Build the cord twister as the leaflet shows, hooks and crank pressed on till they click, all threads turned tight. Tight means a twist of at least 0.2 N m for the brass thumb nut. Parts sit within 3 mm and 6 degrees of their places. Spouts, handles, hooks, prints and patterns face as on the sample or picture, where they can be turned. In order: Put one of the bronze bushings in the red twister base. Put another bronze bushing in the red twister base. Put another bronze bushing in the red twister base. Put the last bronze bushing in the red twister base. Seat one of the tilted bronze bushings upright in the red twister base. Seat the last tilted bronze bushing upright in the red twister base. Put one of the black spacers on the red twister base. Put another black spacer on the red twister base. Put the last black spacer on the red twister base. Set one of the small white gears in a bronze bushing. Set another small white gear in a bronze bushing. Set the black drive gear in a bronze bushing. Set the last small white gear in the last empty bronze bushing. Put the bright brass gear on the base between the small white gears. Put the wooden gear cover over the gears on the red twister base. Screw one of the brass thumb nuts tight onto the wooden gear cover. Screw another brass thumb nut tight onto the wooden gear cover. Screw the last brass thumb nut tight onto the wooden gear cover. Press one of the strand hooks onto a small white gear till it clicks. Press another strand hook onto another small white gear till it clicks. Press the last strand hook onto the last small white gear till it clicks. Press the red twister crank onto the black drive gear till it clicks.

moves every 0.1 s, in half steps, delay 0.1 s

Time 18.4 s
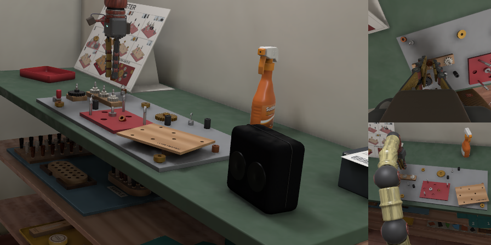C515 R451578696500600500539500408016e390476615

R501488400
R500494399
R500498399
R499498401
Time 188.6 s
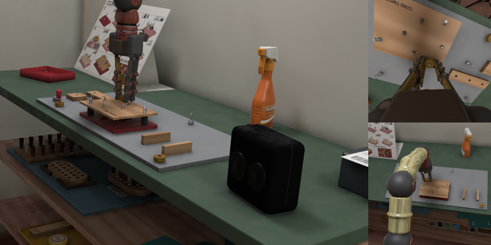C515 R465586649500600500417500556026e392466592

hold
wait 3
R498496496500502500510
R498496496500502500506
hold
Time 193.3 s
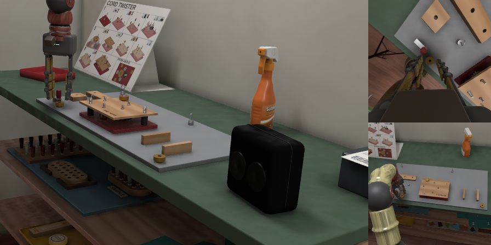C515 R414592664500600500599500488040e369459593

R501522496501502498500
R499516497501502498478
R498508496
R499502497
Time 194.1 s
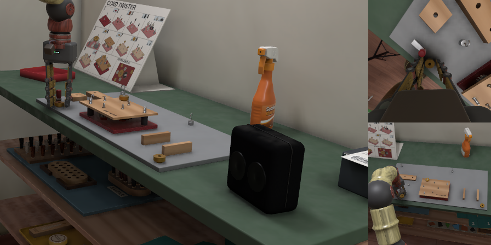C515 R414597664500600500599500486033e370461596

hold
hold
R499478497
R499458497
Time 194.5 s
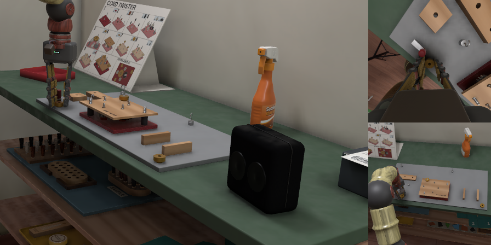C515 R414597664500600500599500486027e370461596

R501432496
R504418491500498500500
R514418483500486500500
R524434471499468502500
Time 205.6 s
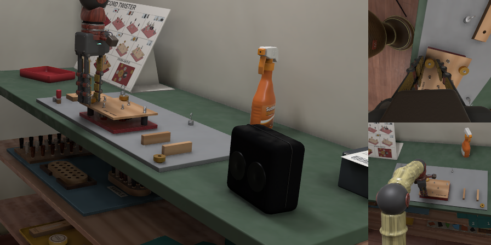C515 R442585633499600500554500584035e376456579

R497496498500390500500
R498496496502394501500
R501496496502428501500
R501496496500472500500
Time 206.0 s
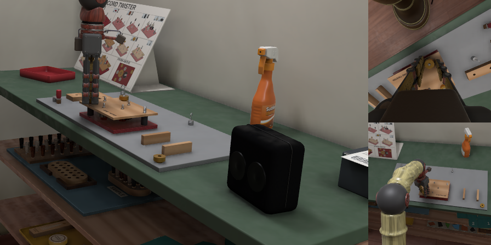C515 R442585633500600500475500597034e376456579

R499498497500494500500
hold
hold
hold
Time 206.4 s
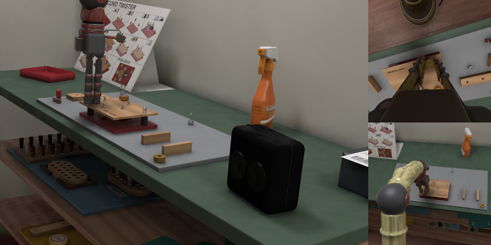C515 R442585633500600500462500593027e376456579

R499498497500546500500
R498498499500592500500
R498498499501608498500
R499498497499610497500
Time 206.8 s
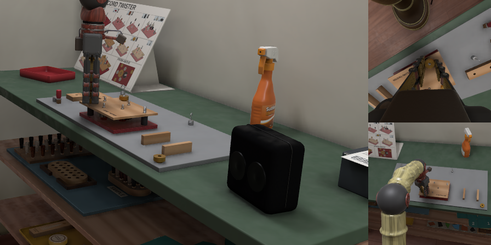C515 R442585633499600500495500600026e376456580

R499498497498610499500
R499498497500610500500
R499498497500610500500
R499498497500610500500
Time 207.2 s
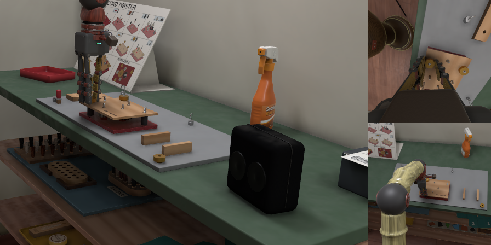C515 R442585633500600500570500571026e376456579

R499498497498608499500
R499498497498608499500
R499498497498610499500
R498498496501610498500
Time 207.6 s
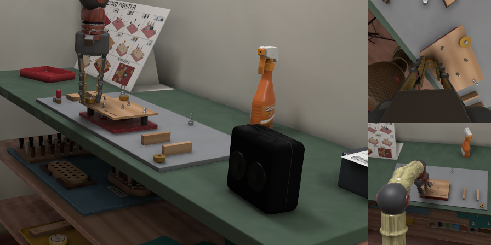C515 R443585633500600500600500498026e376456580

R498498496501610498500
R498498496499610497500
R498498496498608499500
R498498496498608499500
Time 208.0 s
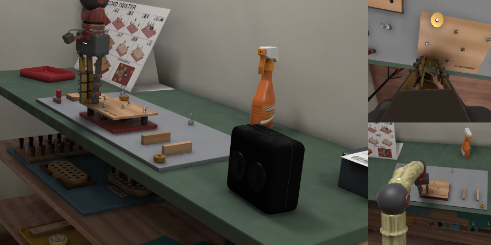C515 R443585633500600501566501425026e376456579

R498498496498610499500
R498498496498610499500
R498498496498610499500
R498498496498610499500
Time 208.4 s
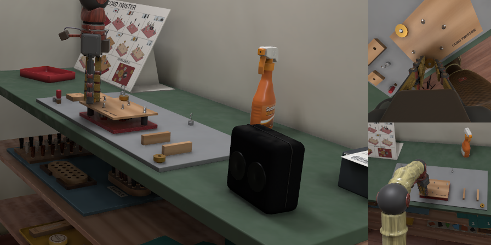C515 R443586633500600501490501401026e376456579

R498498496498610499500
R497498498498608499500
R497498498497608501500
R497498498497610501500
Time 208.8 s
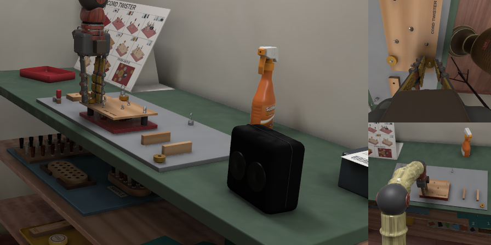C515 R443586633501600500420501440026e376456579

R497498498500610500500
R497498498500610500500
R497498498500610500500
R497498498500602500500
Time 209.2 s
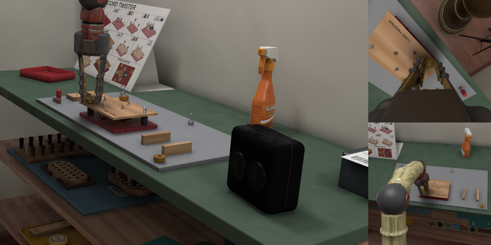C515 R443586633500600500402500518026e376456579

R498498499500564500500
hold
hold
R499498497500500500500
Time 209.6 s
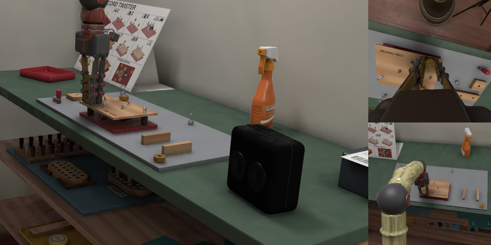C515 R442586633500600500421500562026e376456579

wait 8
R499496497500500500510
R499496497500500500508
hold
hold
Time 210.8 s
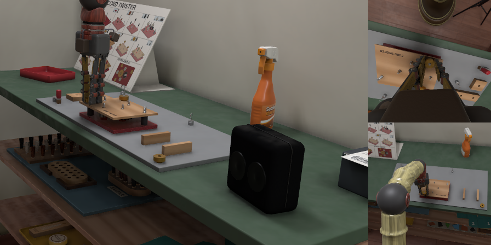C515 R442586633500600500422500562026e376456579

hold
hold
hold
R498498496500472500500
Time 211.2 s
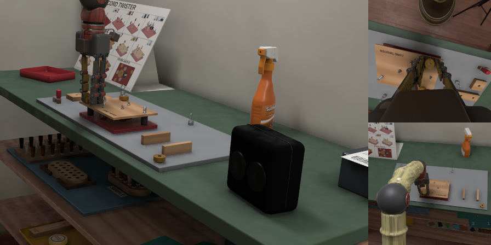C515 R443586633500600500422500562035e376456579

R498498496500428500500
R499498497500398500500
R499496497502390501500
R499496497502390501500
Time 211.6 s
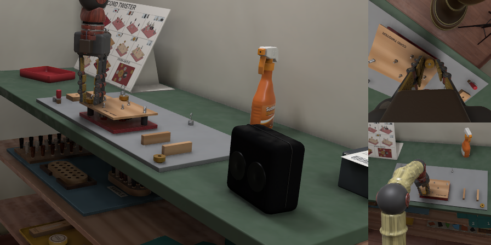C515 R442586633500600499402500521035e376456580

R501496496500392500500
R498498496500392500500
R498498496502390501500
R499496497502390501500
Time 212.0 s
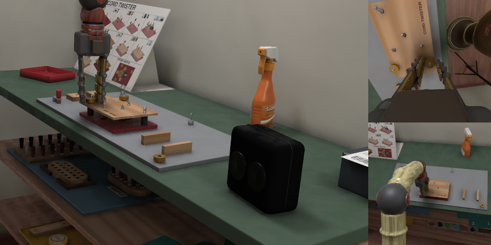C515 R443586633500600500418500443035e376456579

R499496497500392500500
R499496497500392500500
R499498497499390502500
R499498497499390502500
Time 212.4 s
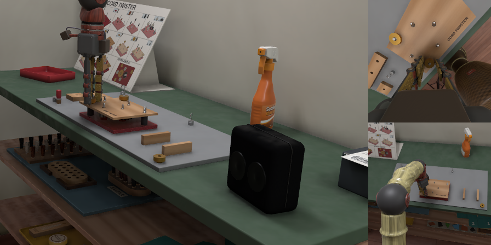C515 R443586633501600500486500401035e376456579

R499496497502390501500
R499496497502390501500
R499496497500392500500
R498498499500392500500
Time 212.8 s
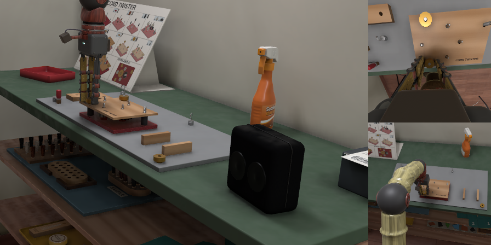C515 R443586633500600500563500423035e376456579

R498496499502390501500
R498496496502390501500
R498496496500392500500
R498498496500392500500
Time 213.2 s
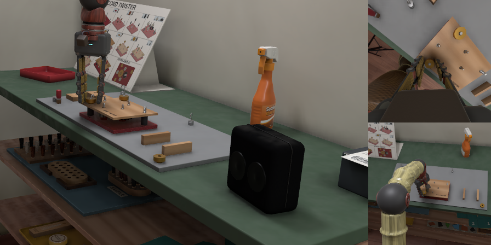C515 R443586633500600500600500494035e376456579

R498498499500390500500
R499496497500390500500
R499496497502390501500
R498496496502390501500
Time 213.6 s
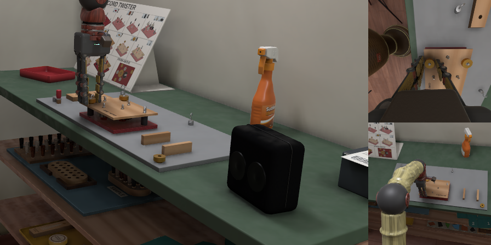C515 R443586633500600500573500569035e376456580

R498496496500392500483
R498496496500392500500
R499498497500390500500
R499498497502418501500
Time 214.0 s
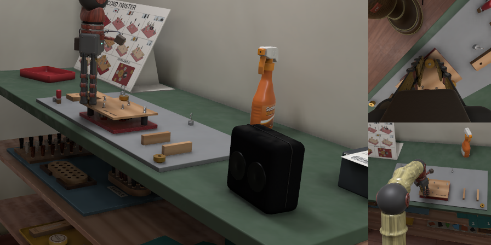C515 R442586633500600500499500600034e376456579

R498496496500464500500
R498496496500492500500
hold
hold
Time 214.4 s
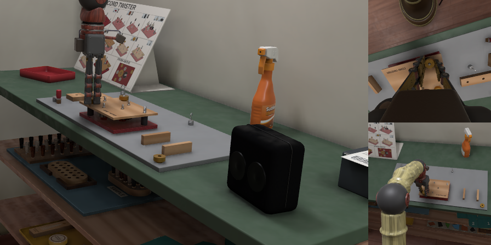C515 R442586633500600500463500593027e376456579

hold
R498496496500546500500
R498496496500592500500
R498496496500610500500
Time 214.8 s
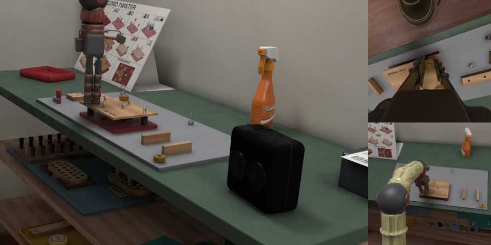C515 R442586633500600500475500597026e376456579

R498496496500610500500
R499496497500610500500
R499496497498610499500
R499496497498610499500
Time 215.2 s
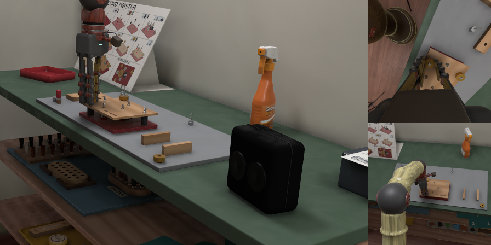C515 R443586633499600500554500584026e376456579

R499496497498610499500
R499496497498610499500
R499496497498610499500
R499496497501608498500
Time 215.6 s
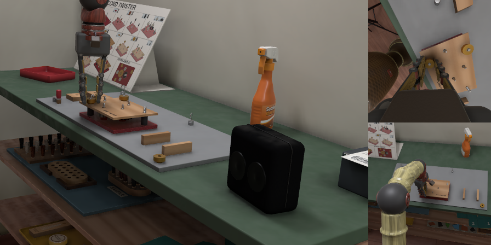C515 R443586633500600500598500518026e376456580

R499496497501608498500
R499496497499610497500
R499496497499610497500
R499496497499610497500
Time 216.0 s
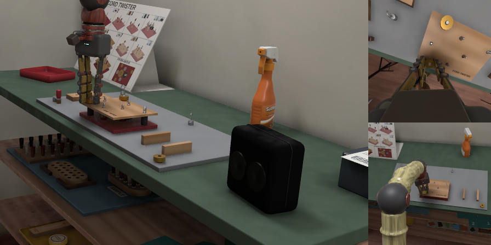C515 R443586633499600500580501440026e376456580

R499496497498610499500
R499496497498608499500
R499496497498608499500
R499496497498610499500
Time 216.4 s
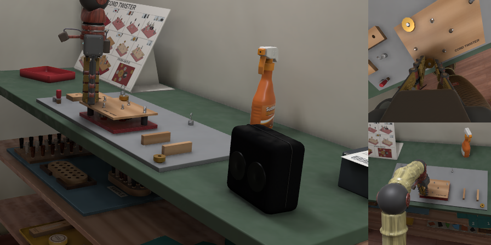C515 R443586633500600501511501401026e376456579

R498496496498610499500
R498496496497610498500
R498496496497608498500
R498496496498608499500
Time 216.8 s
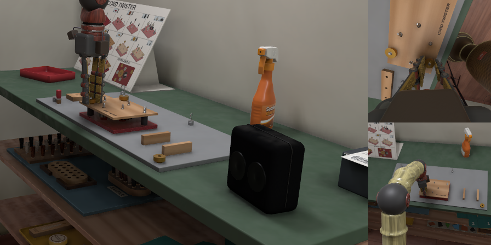C515 R443586633500600500434500425026e376456579

R498496496500610500500
R498496496500610500500
R498496496498610499500
R498496496498610499500
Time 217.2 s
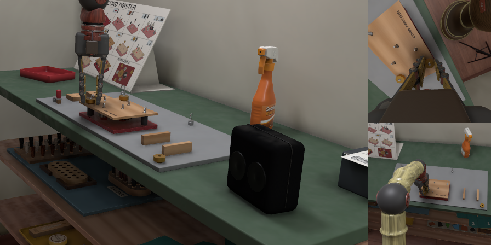C515 R442586633500600500400500496026e376456579

R499496497500490500500
hold
hold
hold
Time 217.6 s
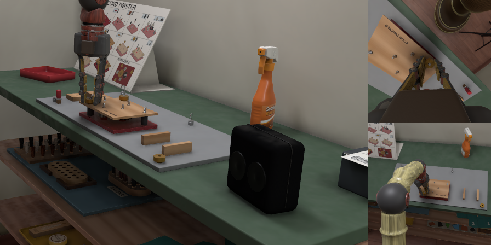C515 R442586633500600500401500514026e376456580

hold
R498496496500506500500
R498496496500510500500
R498496496500508500500
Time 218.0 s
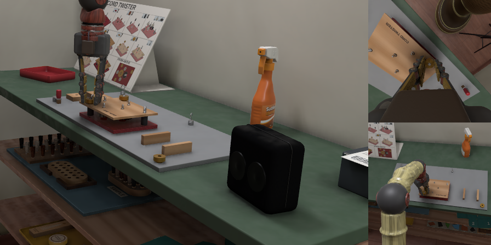C515 R442586633500600500401500515026e376456580

hold
hold
R499496494500502500510
R499496494500502500506
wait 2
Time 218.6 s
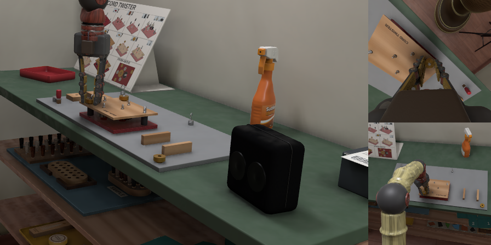C515 R442586633500600500401500516026e376456580

R499496497
hold
R498486499
R499466497
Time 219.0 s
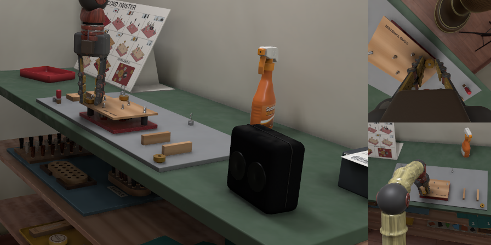C515 R442586633500600500401500517032e376456580

R509448482500492500508
R523444458502478501500
R539458434502458501500
R550480418500436500500
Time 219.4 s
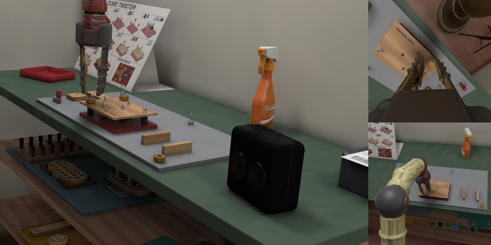C515 R445577629500600500400500510032e373453575

R554494411500422500500
R555498409499418502500
R555498409497418501500
R554498411498418499500
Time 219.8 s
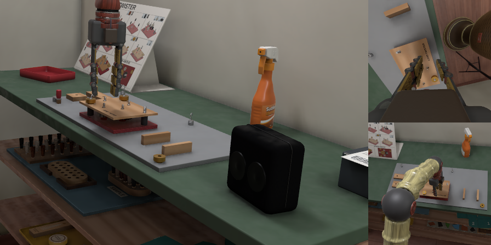C515 R456575611499600501410500457040e376453570

R554496411500416500500
R554496408500416500500
R554498408500418500500
R555498409498418499500
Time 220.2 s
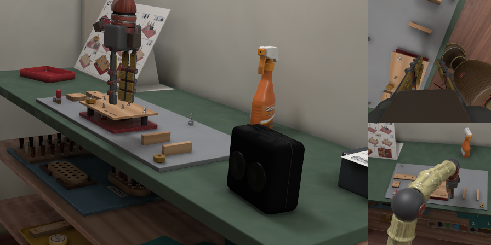C515 R468575592499600500452500413040e382454564

R555498409498418499500
R554498411498418499500
R554498411500418500500
R553500413500418500500
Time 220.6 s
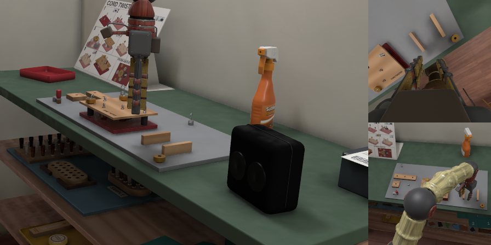C515 R481575572499600500511500401040e390457559

R549512419499422497500
R541530431499430497500
R529544449498450499500
R515556469498476499500
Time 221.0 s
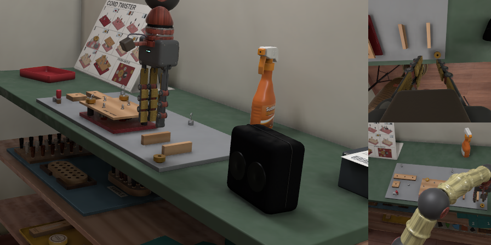C515 R492578554500600501563501423040e399461553

R506554487
R499544497
R496526502
hold
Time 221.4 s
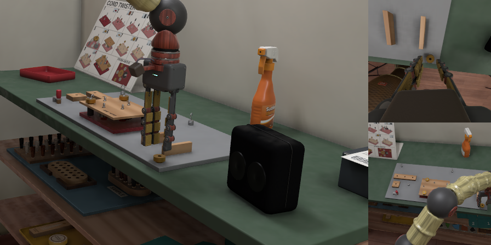C515 R495590550499600500571500430040e405466551

hold
hold
hold
hold
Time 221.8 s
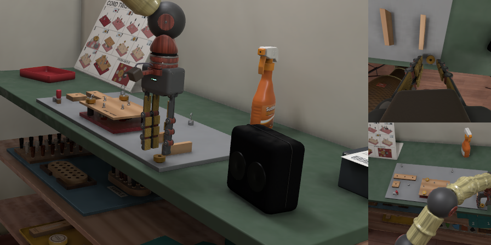C515 R495592550500600500571500430040e406467551

R497498505
hold
hold
hold
R501502498
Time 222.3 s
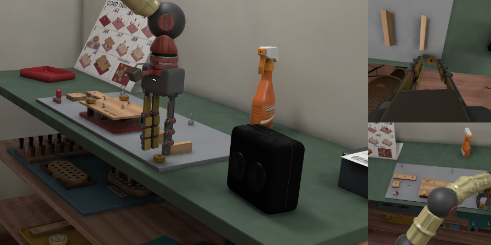C515 R494592551500600500571500430040e406467552

R505508496
R504512498
R500510500
R497510501
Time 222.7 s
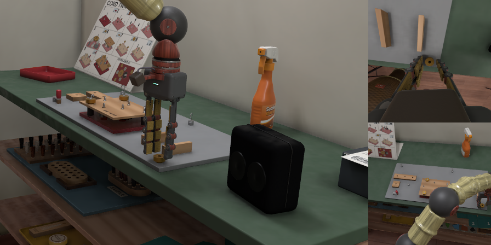C515 R496594550500600500571500429040e407468551

R496512502500500500478
R496508502
R497504501
hold
